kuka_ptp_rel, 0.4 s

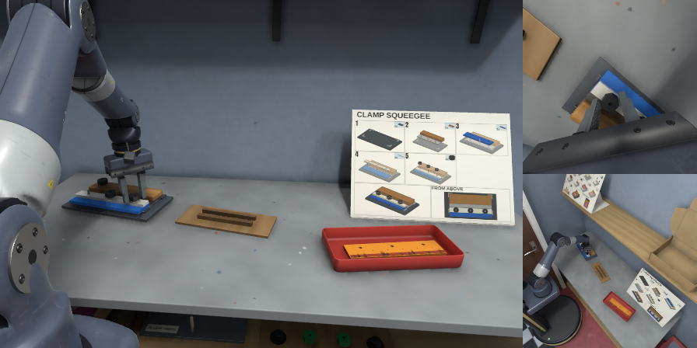R joints -11 59 62 0 59 -34, 619 112 51, -1 0 -100, -71 70 0, 36. Torso joints 528. Base. Camera -174 -291 458, 92 7 -38, 8 -100 1

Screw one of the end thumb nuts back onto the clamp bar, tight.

PTP_REL {A1 -0.09, A2 0.02, A3 -0.04, A4 -0.12, A5 0.01, A6 -27.72}
GRIP(20.5)
